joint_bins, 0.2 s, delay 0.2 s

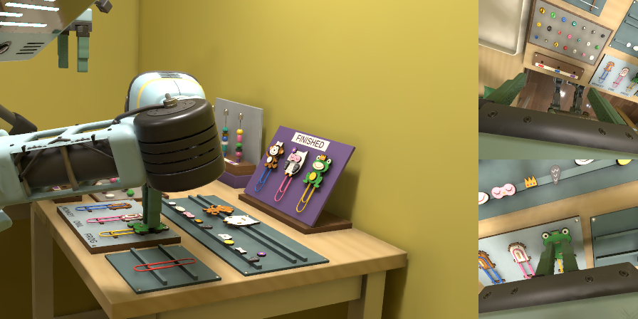R joints 146 51 -94 126 -74 92 -99, 426 -202 23, 1 0 -100, -10 -99 0, 14. L joints 168 38 -84 96 128 -115 68, 426 193 263, 0 0 -100, 0 -100 0, 110. Torso joints 236. Base. Camera -38 -1115 346, 57 80 -20, 82 -57 5

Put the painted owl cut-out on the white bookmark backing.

128 128 128 128 128 128 128 32 128 128 128 128 128 128 128 255 128 128 128 128
